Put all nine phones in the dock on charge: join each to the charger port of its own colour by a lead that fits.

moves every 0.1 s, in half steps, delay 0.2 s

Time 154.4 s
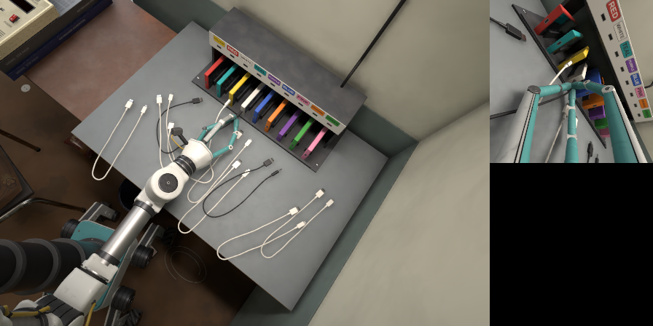C571 R509704353559526577577452458000t500495700i506503699m494505700e419674223

R510494514e521502508
R511494517e520502511
R514492519i490495497m513491495e520502513
Rt500513495i489494496m515490494e519502513
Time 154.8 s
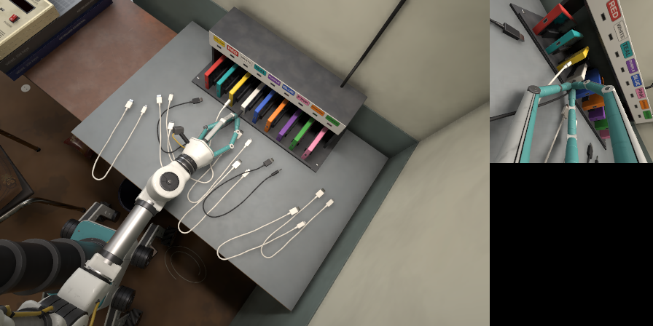C571 R510704354559526577577452458000t500495700i506503699m494505700e421674223

R511492517502500499500t500514495i488494495m516489493
Rt500515494i487493495m518489492
Rt500516494i486493495m520489492
Rt500517493i485492494m521488490
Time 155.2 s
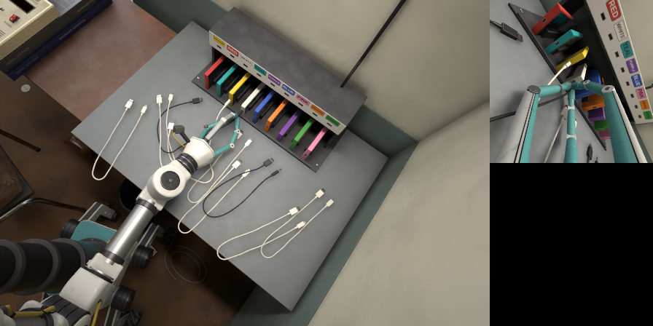C571 R510704354559526577577452458000t500495700i505502697m493503700e421674223

Rt500518493i483491494m523487490
Rt500519492i482490493m524487489
Rt500520492i481490492m525486488
Rt500521491i480489491m526485487
Rt500522491i478488491m528484487
R508494514t500523490i477487489m529484485
R504494507t500524490i476487489m530483485
R498496501
R494496495e492500494
R491496492e491498492
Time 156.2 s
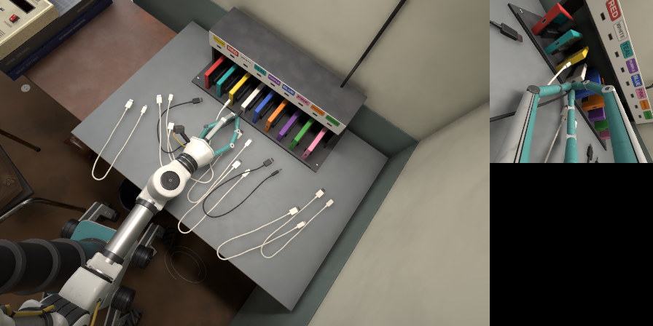C571 R510704354559526577577452458000t500495700i504502697m493503700e421674223

R493496492t500523491i478488490m528484486e494498493
Rt500517493i484491494m522488490
Rt500511496i491495497m515491494
Rt500510496i493496498m513492495
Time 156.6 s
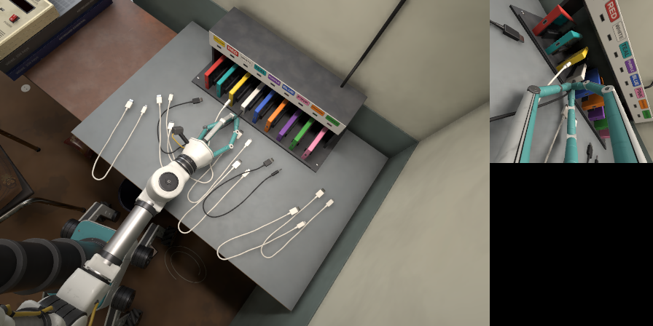C571 R509703353559526577577452458000t500496700i504502698m494504700e420674222

hold
hold
R495498497
R494498495
hold
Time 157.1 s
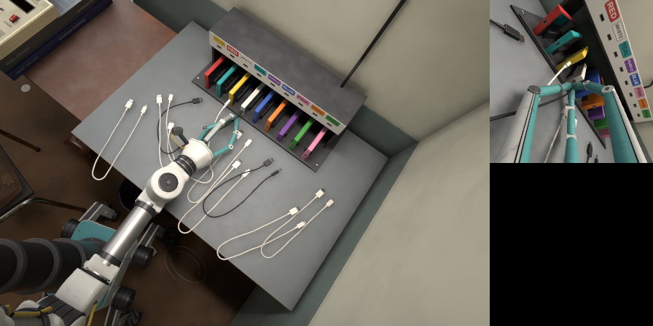C571 R509703353559526577577452458000t500495700i504502698m493504701e419674222

R494496495
hold
hold
hold
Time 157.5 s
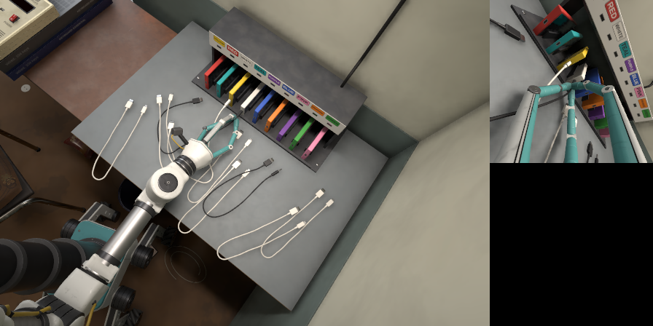C571 R509704353559526577577452458000t500495700i504502698m493504701e418674222

Rt500509496i494497498m511494495
R497496497t500501498i500501500m504498497
Rt500492499i507504501m495503498
Rt500489500i509506502m492504499
R494496495t500490500i508505501m492504499
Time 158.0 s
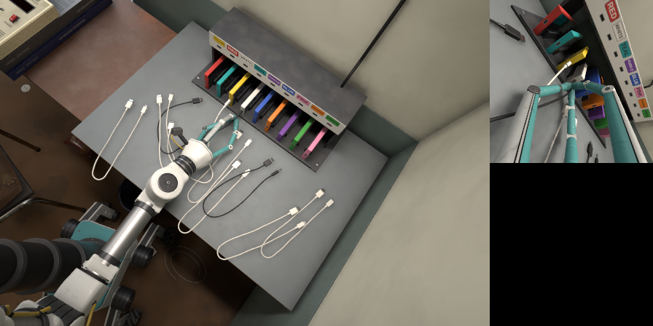C571 R509704353559526577577452458000t500495700i505503698m493504701e418674222

R492494494t500496500m496502500
R488490489i501501500
R484484480
R479478471
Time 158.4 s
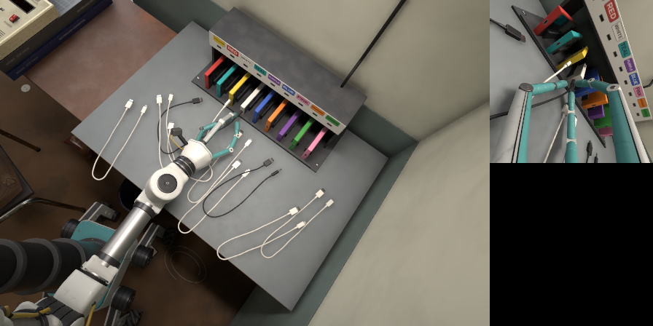C571 R508703352559526577577452458020t500484699i515508700m486508699e418673221

R473470466
R470464476497494503500
R466460491492488507500
R456458505486478515500
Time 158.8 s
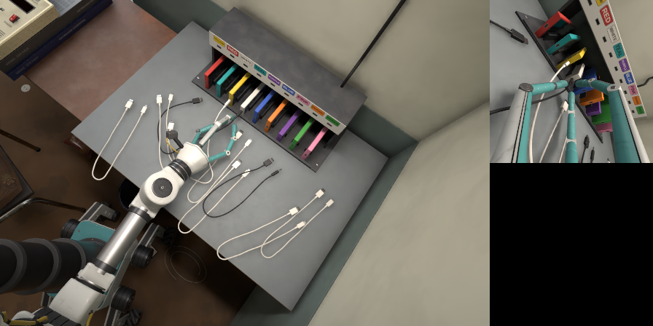C571 R505700348559526577577452458020t500484699i514509700m486508699e420672213

R440460516479470521500
R423464521474464524500e715436464
R413470523472462525500e704428492
R410478527470462526500
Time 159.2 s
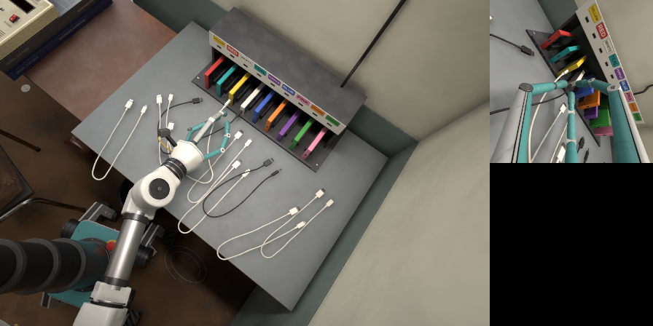C571 R498693349547535581584455470020t500484699i514509700m486508699e448665203

R412484526470460526500
R412490526472460525500
R412496528472460525500
R414504527472462525500
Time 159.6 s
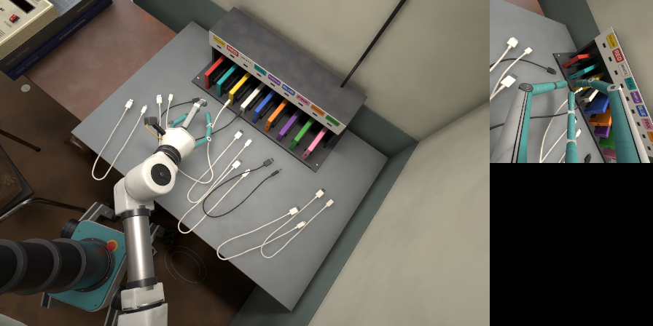C571 R483691354524552582594465494020t500484699i514509700m486508699e475655206

R419512528474462524500e601440573
R428522523478470519500e571458563
R441528517484478515500e539478549
R457528510e513494530
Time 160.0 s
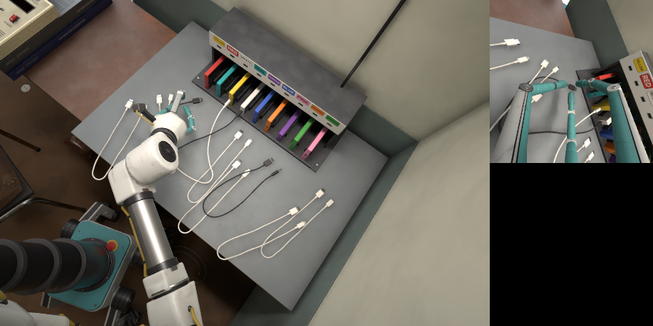C571 R470692359503564577596477515020t500484699i514509700m486508699e487649214

R471522507e500502515
R482514503e497502505
Re501500502
hold
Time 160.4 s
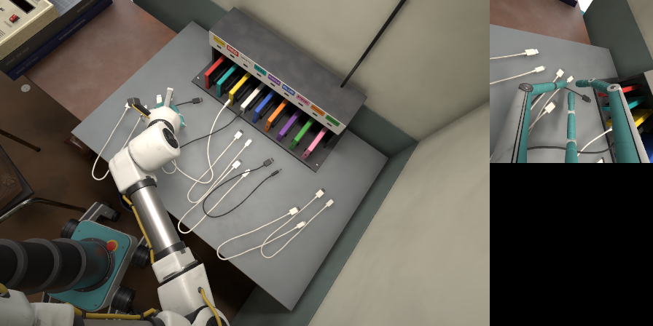C571 R461698361491569572595485526020t500484699i514509700m486508699e491648221

hold
hold
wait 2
R499500511t500505500i496497500m504498500
R500504523
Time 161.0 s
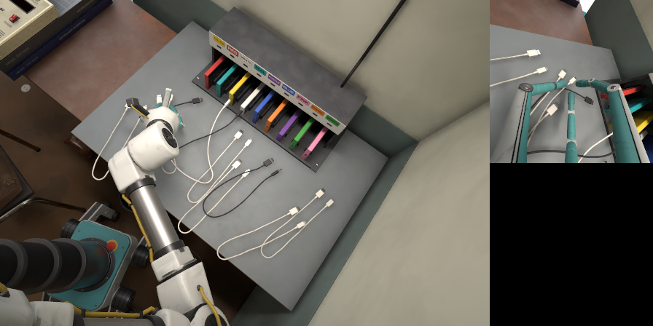C571 R461698361491569572595485526020t500484699i514509700m486508699e491648221

R501510537t500504500i496497500m504498500
R501516546t500503499i496498499m503498499
R501526548500502500500t500507498i491495497m508495497
R500534542t500500501i500501500m501500500
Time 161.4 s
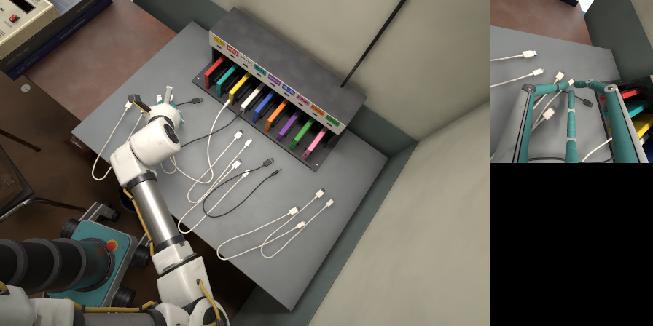C571 R461700365491569572595485526010t500489699i510506700m490506699e490649224

R498536530500502500500t500498501i503502501
R499530517m497502502
R498524507t500499500
R498518501
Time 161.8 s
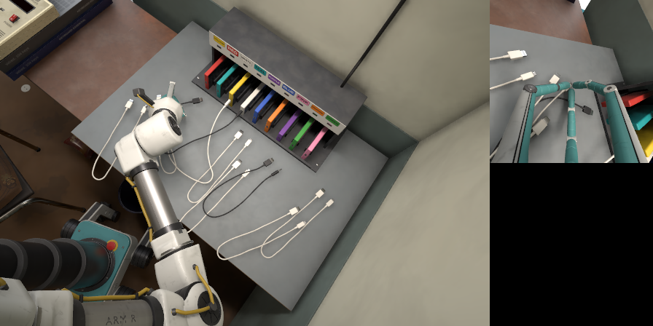C571 R462706372492569572596485525008t500490699i509506699m491505699e486653230

hold
R498504499
hold
hold
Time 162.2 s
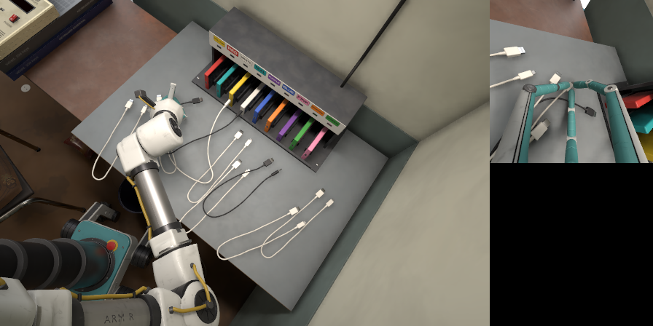C571 R462708372492569572596485525008t500490699i509506699m491506700e485654231

Rt500499500
Rt500496500i502501500m498501500
R498500501499502496500t500495501
R496500501500502492500t500495501
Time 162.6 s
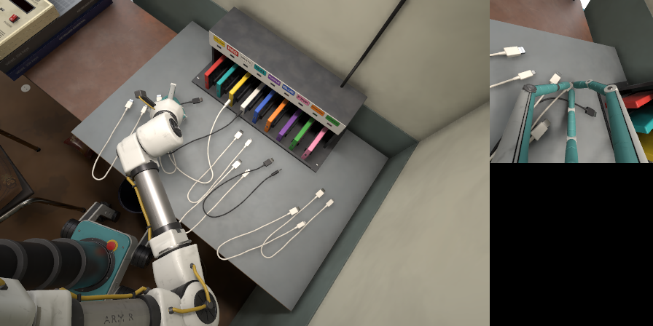C571 R462708372492569572596485525009t500490699i510506699m490506700e485654231

R492498500499500490500t500496501m498501500
R489500499499500488500m498501500
R487500500501500483500
R487502500504500478500
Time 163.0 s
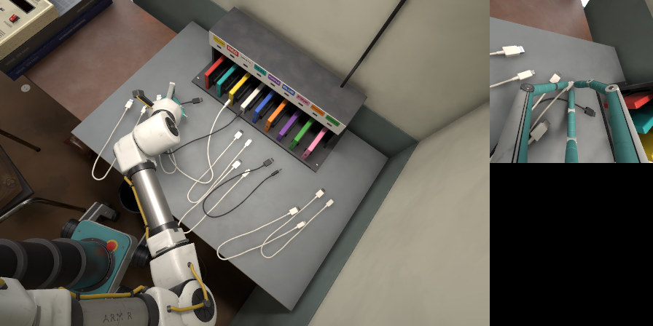C571 R462708372495569572595481525014t500485700i511507699m489507699e483655231

R487502498507502475500
R489502497511502474500t500501500m499499500
R490504495517502478500
R491506492518502484500
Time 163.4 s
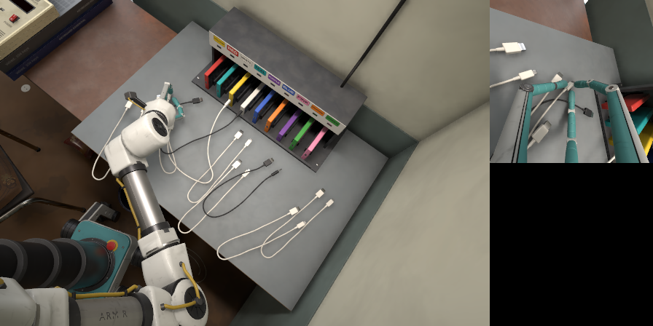C571 R460708372504567574592469524015t500485700i511507699m488507699e478659231

R491506492516500489500
hold
hold
Rt500501501i498499500m502499500
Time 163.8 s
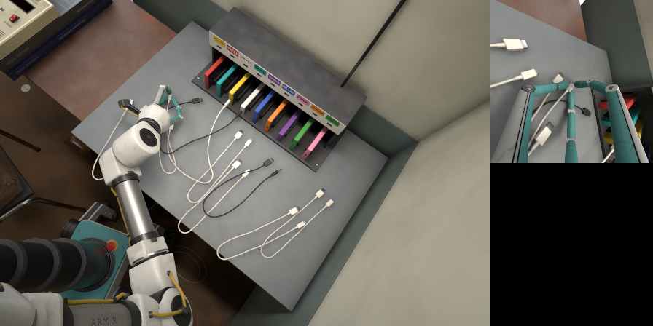C571 R460708372509561579590460520013t500489699i511507699m488507699e472662226

Rt500503501i496497500m504498500
Rt500503500
Rt500498500i496497500m499500500
Rt500502499i497499499m502497499
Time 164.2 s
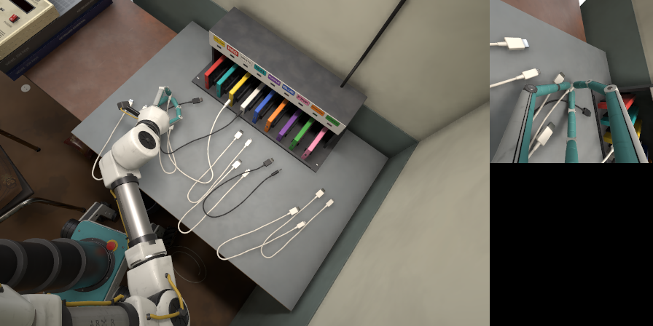C571 R460709372509560579589460520008t500491700i509505699m490507700e471663226

Rt500506498i492496497m508494497
Rt500509497i490495495m511493495
Rm510493496
hold
